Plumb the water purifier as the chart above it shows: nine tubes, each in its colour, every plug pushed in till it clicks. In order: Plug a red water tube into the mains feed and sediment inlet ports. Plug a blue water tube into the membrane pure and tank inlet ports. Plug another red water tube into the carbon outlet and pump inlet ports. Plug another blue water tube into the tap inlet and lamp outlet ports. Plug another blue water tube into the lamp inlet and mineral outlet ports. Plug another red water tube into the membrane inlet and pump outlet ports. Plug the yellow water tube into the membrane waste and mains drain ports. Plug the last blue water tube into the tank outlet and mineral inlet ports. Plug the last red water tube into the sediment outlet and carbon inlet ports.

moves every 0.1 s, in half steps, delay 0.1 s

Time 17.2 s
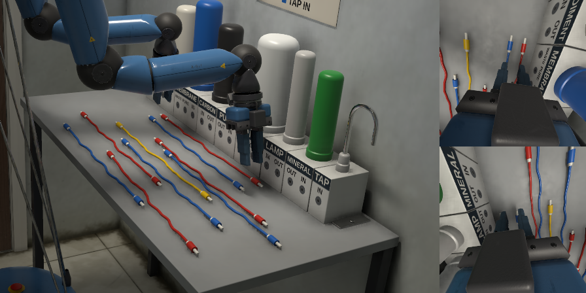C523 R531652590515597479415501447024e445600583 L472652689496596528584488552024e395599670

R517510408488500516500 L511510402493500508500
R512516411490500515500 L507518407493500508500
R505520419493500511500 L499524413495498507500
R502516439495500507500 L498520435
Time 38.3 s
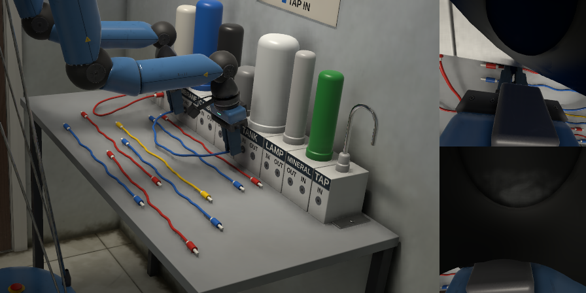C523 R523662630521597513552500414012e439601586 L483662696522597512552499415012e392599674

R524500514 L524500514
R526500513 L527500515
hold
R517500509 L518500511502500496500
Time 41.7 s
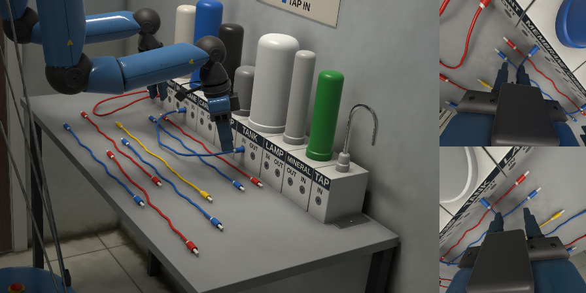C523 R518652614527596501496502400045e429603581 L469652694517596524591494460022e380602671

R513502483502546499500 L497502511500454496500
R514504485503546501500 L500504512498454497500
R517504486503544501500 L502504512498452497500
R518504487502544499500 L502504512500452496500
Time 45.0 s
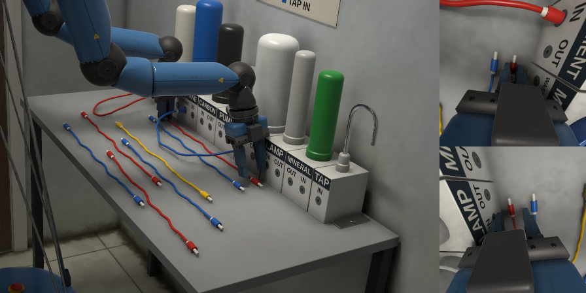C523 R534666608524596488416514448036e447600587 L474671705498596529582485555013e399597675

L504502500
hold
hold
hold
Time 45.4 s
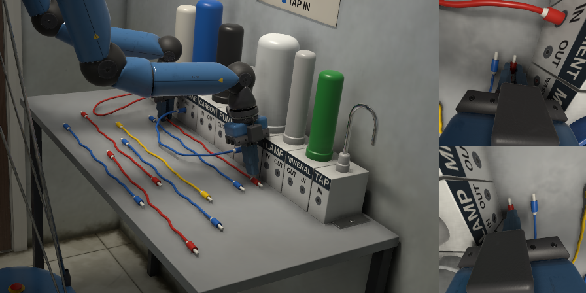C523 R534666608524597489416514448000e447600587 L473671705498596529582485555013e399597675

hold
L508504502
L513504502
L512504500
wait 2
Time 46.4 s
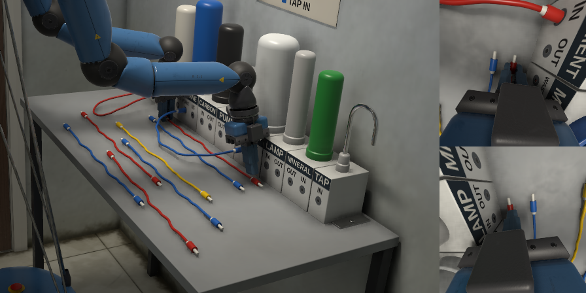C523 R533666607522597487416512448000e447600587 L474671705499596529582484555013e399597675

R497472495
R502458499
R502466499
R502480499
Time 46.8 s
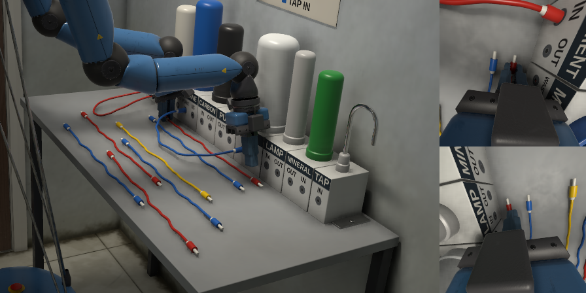C523 R533659606519596482415507447006e447599588 L474671705499596529582484555013e398597675

R503492501
hold
hold
hold
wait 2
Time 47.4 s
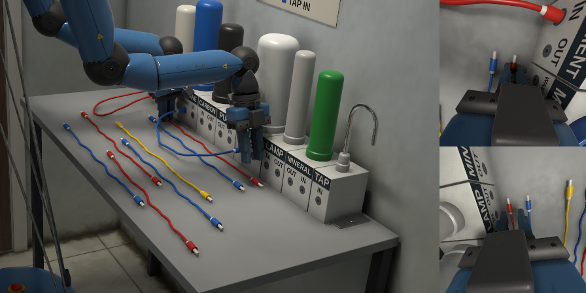C523 R533657606519596481415506447024e448599588 L474671705499596530582484555013e398597675

hold
hold
hold
R503504501
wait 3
R502506499500500500520
R502512499
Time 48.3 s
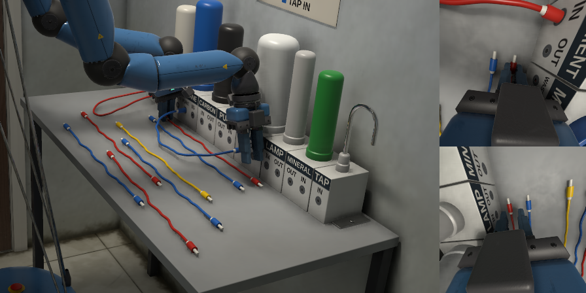C523 R533657606519596481415506447024e448599588 L474671705499596530582484555013e398597675

R502518499
R503524501
R503528501
R503528501
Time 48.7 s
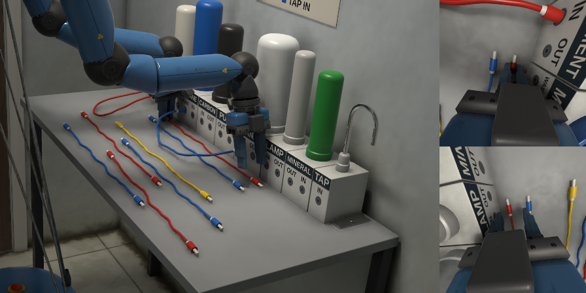C523 R533661606519596481415506447044e448599588 L474671705499596530582484555013e398597675

R502530499
R502532499
R499538498499502503500 L507504501499500503500
R498546497496502505460 L507504501
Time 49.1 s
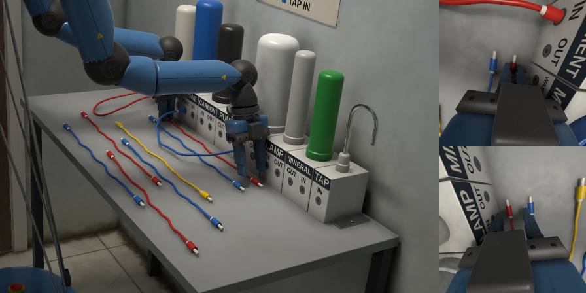C523 R533665606521596483416509447044e448599588 L474671705499596529582484555013e399597675

R496548493492502507460
R495548491490502510460
hold
R493544488484502512466
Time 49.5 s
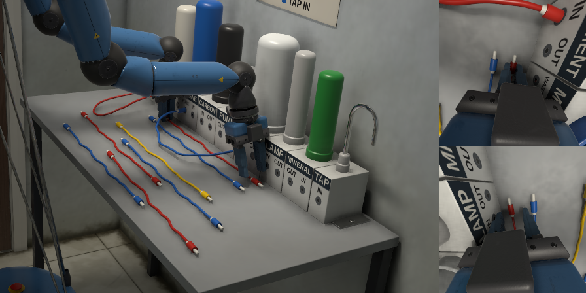C523 R534666608523596488416514448034e447599587 L474671705499596529582484555013e400596675

hold
hold
hold
hold
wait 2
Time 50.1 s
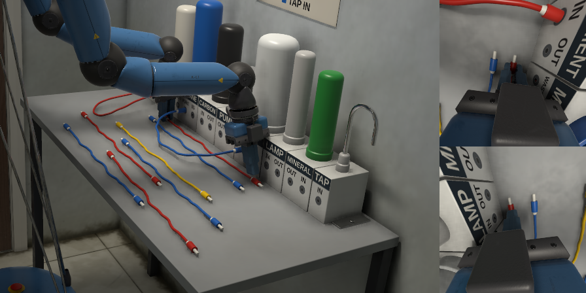C523 R534666608524596488416515448000e447600587 L474671705499596529582484555013e400597675

hold
hold
hold
R493536488
R493528488
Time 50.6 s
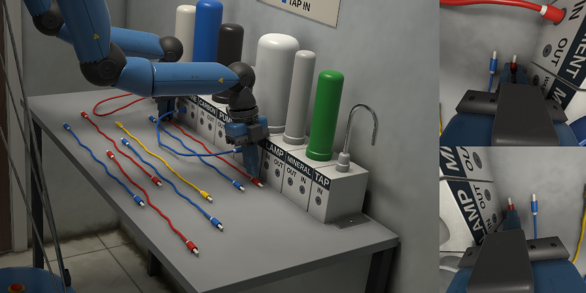C523 R534666608524596488416514448000e447600587 L474671705499596529582484555013e400597675

R493510488
R494492490485502511524
R498474492
R502460499
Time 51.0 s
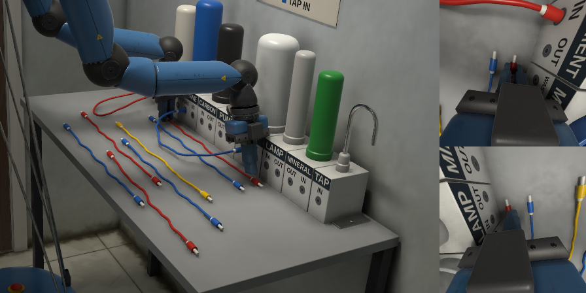C523 R533664606519597483415508448000e447600587 L474671705499596530582484554013e398597675

R501466502
R503480501
R503492501
R502498499500500500500
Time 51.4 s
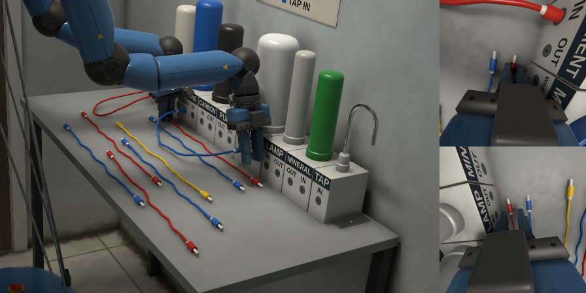C523 R533657606519596481415506448024e448599588 L474671705499595530582484554013e398597675

R502502499
hold
L505504502499500503515
L505504502499500503511
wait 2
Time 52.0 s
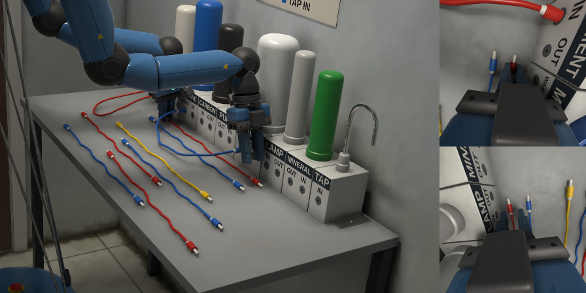C523 R533657606519596481415506448024e448599588 L474671705499596530582484554013e398597675

hold
hold
L504504500
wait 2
L504502500
L504496500
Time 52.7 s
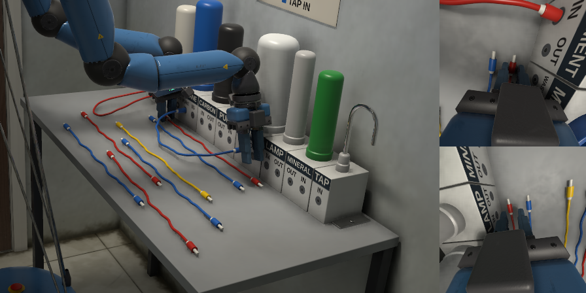C523 R533657606519596481415506448024e448599588 L475671705500595530583483554022e398597675

L504482500
L504464500
L505448502
L505442502
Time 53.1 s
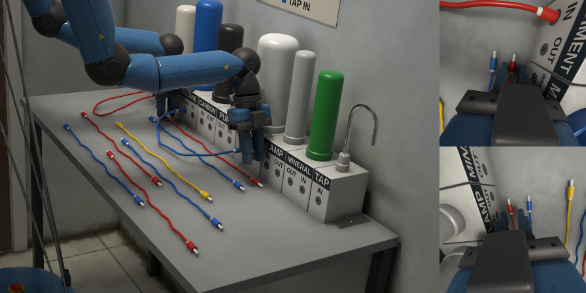C523 R533658606518596481415506448024e448599588 L474668705498595530583485554024e397598674

L505454502
L500474500
L500488500
L500496500
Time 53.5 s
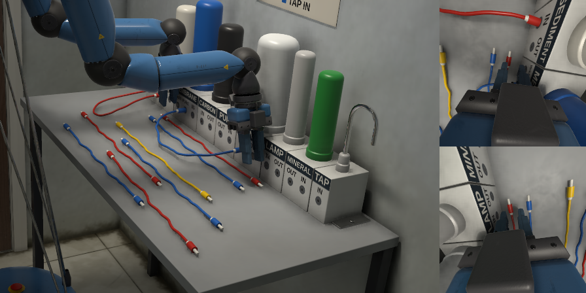C523 R533658606518596481415506448024e448599588 L475658705498596529583485554024e397597674

hold
hold
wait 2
L496498500
L493496499
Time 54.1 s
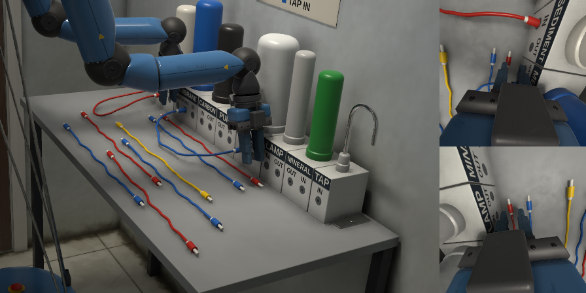C523 R533658606519596481415506448024e448599588 L475658705498596529582485555024e398597674

hold
hold
hold
R483492498 L483494498
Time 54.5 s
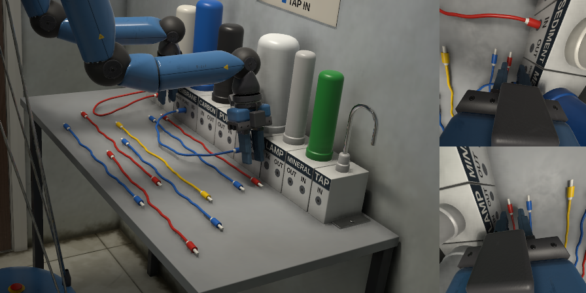C523 R533658606519596481415506448024e448599588 L474657705498596529582485555024e397598674

R460484495 L460486495499500503500
R431476491498500501500 L430478489498500504500
R406472489 L405472487498502504500
R391480486499500503500 L391480486497502506500
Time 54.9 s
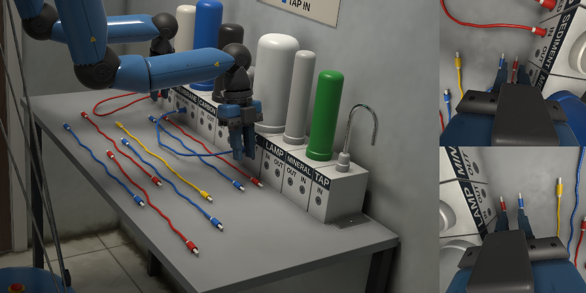C523 R525655605518596481415506448024e440601585 L466654703496596528583487555024e389600673

R385492484498500504500 L385494484495502507500
R386504486496500505500 L385504484496502509500
R388514485497502506500 L385512484494502510500
R393520485 L388520485496502509500
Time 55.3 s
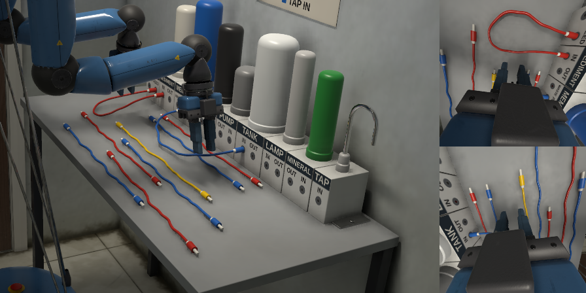C523 R500652602516596479415503448024e421604577 L441652700493596526584492553024e368604670

R398524486499500503500 L398524486497500506500
R421522490499500503500 L421522490497500506500
R449518492 L448516493
R477510497 L477510497
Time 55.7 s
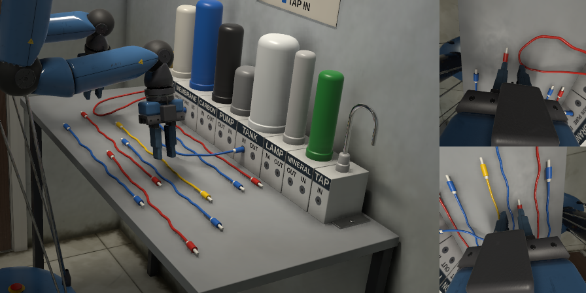C523 R479657599514597478415501448024e405601566 L420657697488597523585498553024e349602665

R496504500
hold
L500500500
hold
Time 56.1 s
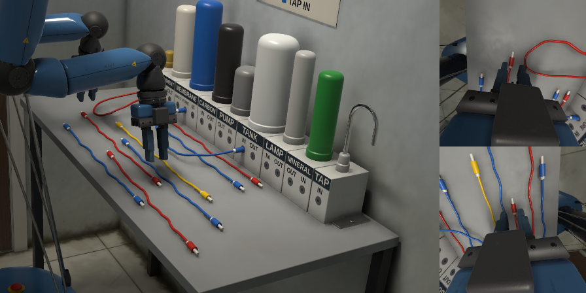C523 R476658598514597478415500448024e403601564 L417658696487597522585499553024e347602665

hold
R498498501
R497498502 L498500501
hold
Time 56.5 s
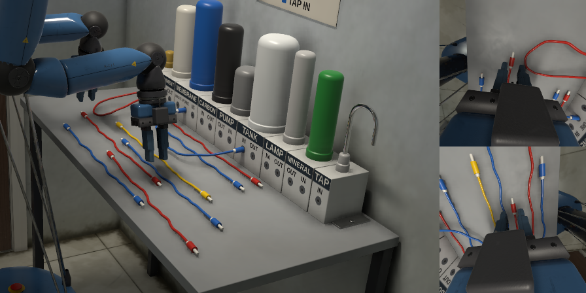C523 R476658598514597478414500448024e404601564 L417658696487597522585499553024e346602665

L499498498
hold
L500500500
R499504498 L500506500
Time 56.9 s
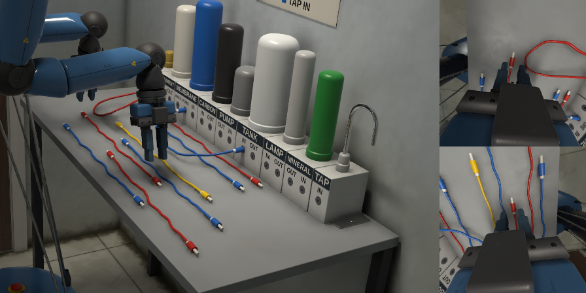C523 R476658598514597478414500448024e403601564 L416658696487597522585499553024e346601665

R501516497 L500516500
R502532499498500501500 L500530500
R502546499 L500544500
R502550499 L500550500
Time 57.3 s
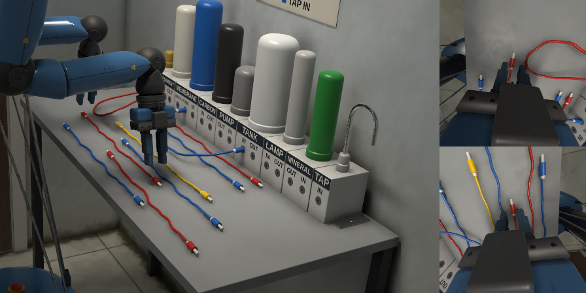C523 R476662598513597478414500448024e404601564 L416662696487597522585499553024e346602665

R499542498 L499542498
R499530498500500500476 L499530498500500500476
R500516500 L500516500
hold
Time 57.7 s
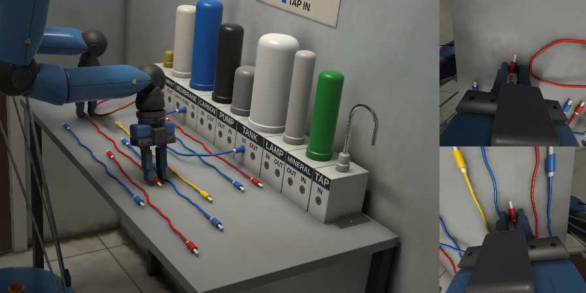C523 R476671598513597477415499448024e405601565 L416671696487597522585499553024e347602665

hold
L500500500
R500500500
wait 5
L502500499
L503500501
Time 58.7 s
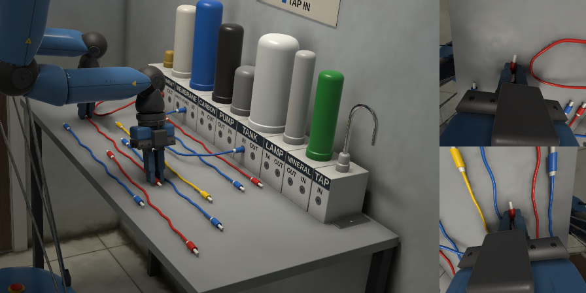C523 R476672598513597477415499448012e405601565 L416672696487597522585499553013e347602665

hold
hold
R497480499 L499480498499502498500
R497458499500496500500 L501458497499504498500
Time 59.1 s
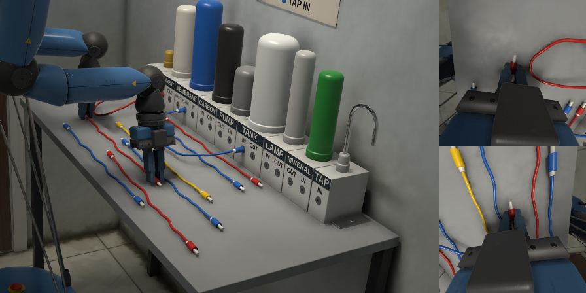C523 R476671598513597477415499448012e405601565 L417671696487597522585499553013e348602665

R501438502500486500500 L507440496500512500500
R510428506500478500500 L516430496501522502500
R526436513498466501500 L533436497500534500500
R538450518498456501500 L547450498500544500500
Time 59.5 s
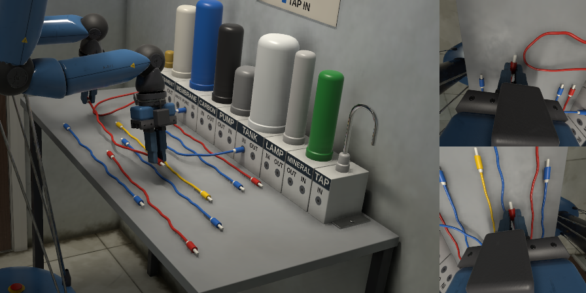C523 R477657599516597480422500437012e403600564 L419657695491597524591499541013e346602665

R544458521500450500500 L555458499501550502500
R541462520500450500500 L556462498500552500500
R536468519500450500500 L553466488500550500500
R527474515502450499500 L551474476500550500500
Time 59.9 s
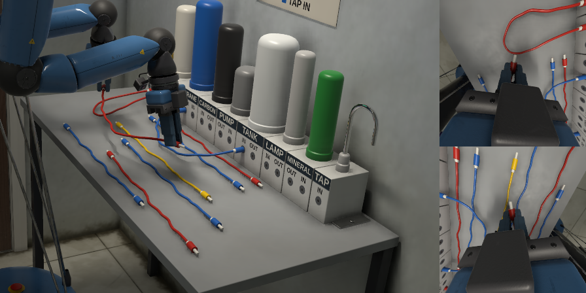C523 R486648603522597486450499413012e407602567 L431648695500597526600499504013e352603667

R520480511502450499500 L548482463499550498500
R516486512502450499500 L548488455499550498500
R513490515502450499500 L550490451498550497500
R514494520503450501500 L556494448498550497500
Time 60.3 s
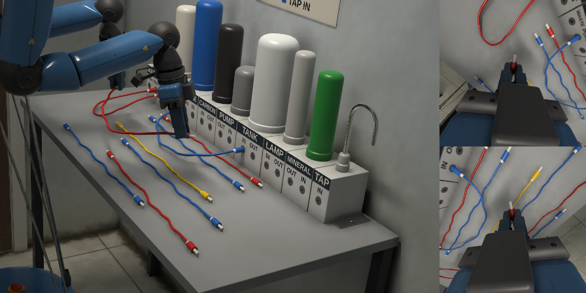C523 R491644606526597497487500401012e407602569 L442645686510597524594498466013e357603669

R513502534505452502500 L567500444495548496500
R512508550508454502500 L581506436494546494500
R512512562510454501500 L590512431493546492500
R513516568511456503500 L596516430491544492500
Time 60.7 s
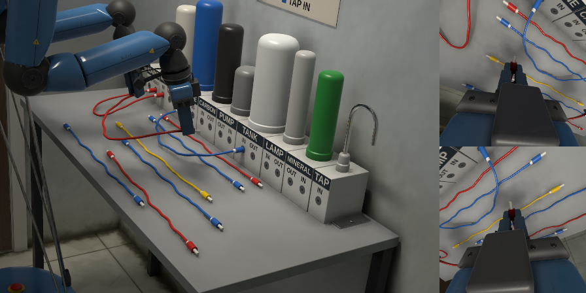C523 R493645615524597510523505403012e410603571 L458645673521597516575494435013e366604669

R518520568511460503500 L597520436491540492500
R524526567511466503500 L597528448492534493500
R539540565508480502500 L596540471493522495500
R552552563506490503500 L593550493494510494500
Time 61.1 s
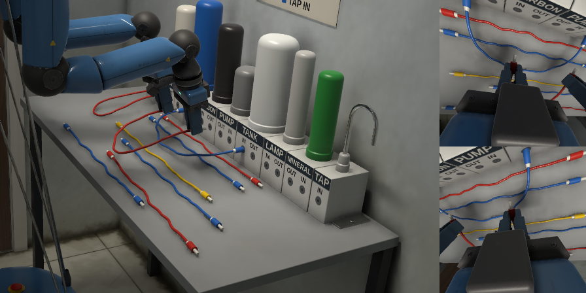C523 R498651630517596523549513414012e418603575 L480651661528596503554487417013e382602667

R553550553 L581550509495502496500
R549540541503500501500 L566542515
R535526526 L543526515
R519512512 L520512511
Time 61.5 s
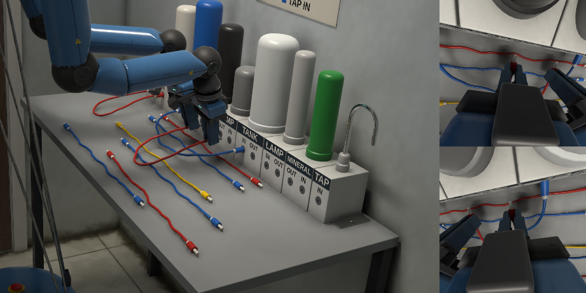C523 R509661641514595526552516416012e431603583 L496661662530595500551484416013e398597667

R506502503 L506504506
hold
R499500498
hold
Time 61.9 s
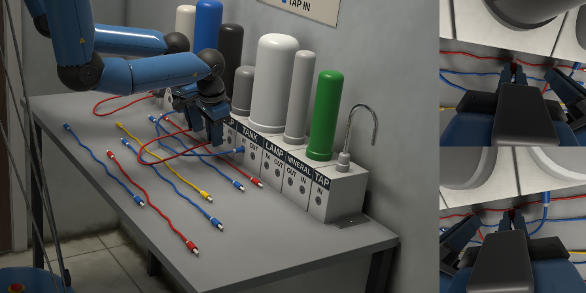C523 R511662642515595527551516416012e434602585 L498662663530595500551483416013e401596667

L501500502
hold
hold
R500500500 L501500502
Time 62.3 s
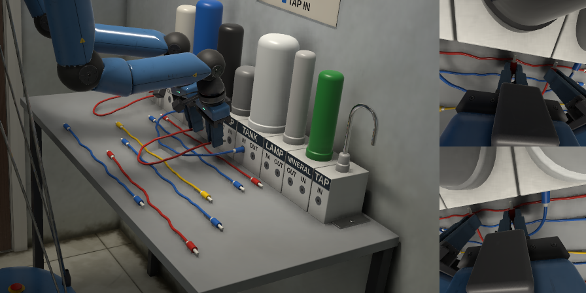C523 R511662642515595526551516416012e434602585 L498662663530595500552483416013e401596667

hold
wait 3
R500498500
hold
hold
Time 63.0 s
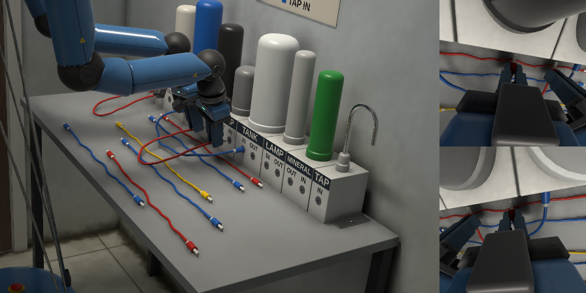C523 R511662642515595526551516416012e434602585 L498662664530595500552483416013e401596667

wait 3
R503500501 L500498500
R506500503 L504498502
R510500506 L510498506
R514500508 L513498506
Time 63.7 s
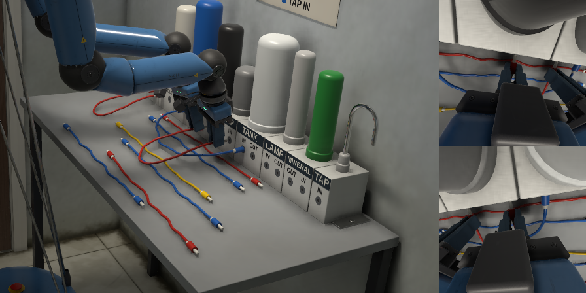C523 R512662643515595526551516416012e435602585 L499662664530595500552483416013e401596667

R517498509 L516500507
R518498511 L518500511
R520500511 L519498512
R523500512 L524498514
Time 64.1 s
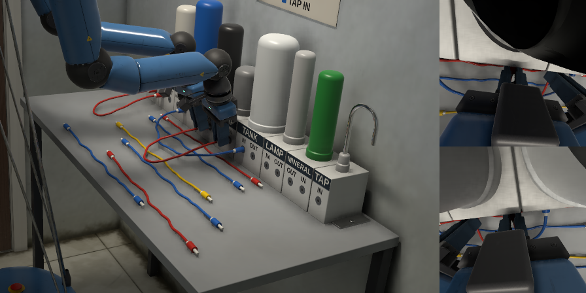C523 R515662645514595526551516416012e438602587 L502662666530595500551483416013e405594668

R523500512 L524498514
R526500513 L524498514
hold
R516500507 L516500507
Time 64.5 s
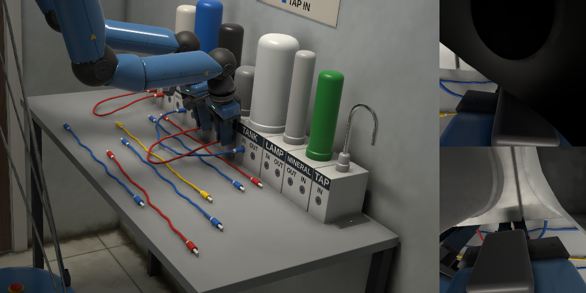C523 R517662646513596526551516416012e442601589 L503662667529596499551484416013e409592669

R509500504 L509500504
R504500500 L503500501
R499500498 L499498498
R495500496 L496498498
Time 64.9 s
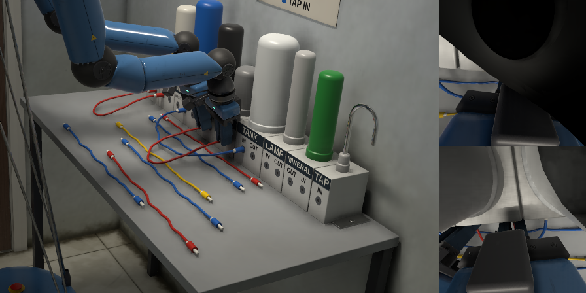C523 R517662646513596526551516416012e441601589 L503662667530595499551484416013e407593668

L496498498
hold
hold
R496500498500500500515 L496498498500500500515
R496500498500500500509 L496498498500500500510
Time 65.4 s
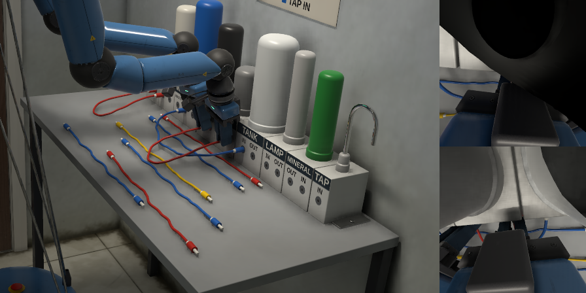C523 R517662646515595527551516416012e440601588 L503662667530595500552483416013e406594668

hold
hold
R498498497
R499498498
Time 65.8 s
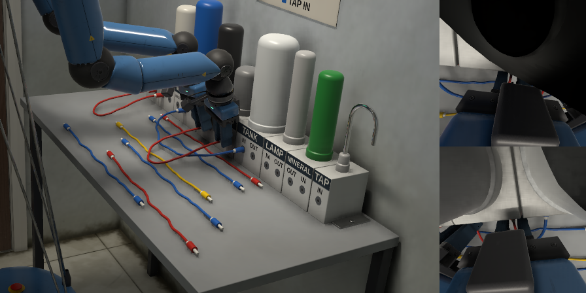C523 R516662645515595527551516416021e439601588 L503662666530595500551483416023e406594668

R495490496 L494492497
R488474491500502500500 L485474494
R478460473500508500500 L466460496500492500500
R471454450498520501500 L439456502500480500500
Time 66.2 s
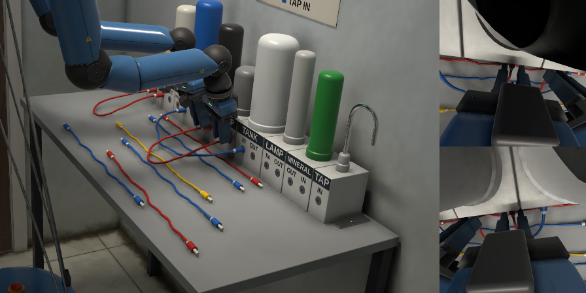C523 R514658643515595527550516415021e438602587 L501658666531595500552483416023e404595668

R473462432497532502527 L423464514501466502500
R486478427497542502500 L424478529501456502500
R500492436496550500500 L440492536500448500500
R512498452496552500500 L463500540499446503500
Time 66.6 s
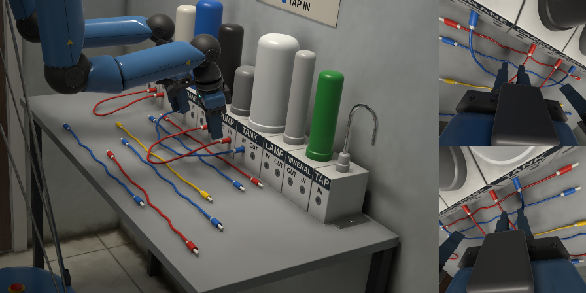C523 R510652629520596520526514404021e429603581 L485651670529595509573484434023e390600668

R520502463497550502500 L474502540499446503500
R522502467497550502500 L481502539501448502500
R521500468494550501500 L480504537501448502500
R521502468494552501500 L481502539501446502500
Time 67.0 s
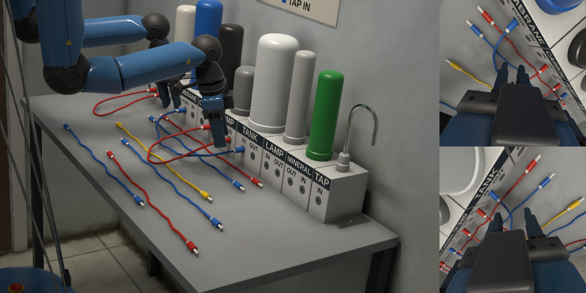C523 R514652620525596508487512402048e428603580 L480652678523596519593484468023e386601669

R524504470496552500500 L482502542501448502500
R527504471496550500500 L484504541500448500500
R527506471496550500500 L487506542500448500500
R530506472496550500500 L488508544501448502500
